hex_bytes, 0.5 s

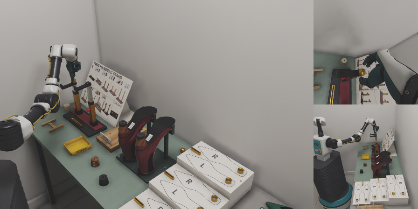R -495 795 1613, 1 100 0, -23 1 97, 40, tips 15 19 124, 24 74 125, 7 75 125, -10 40 66, -22 39 60. Base. Camera 1076, 0 52 85, 100 0 0

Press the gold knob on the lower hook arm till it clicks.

7F77FD90080080080095F800800800800800800800800800800800800800800800800800800
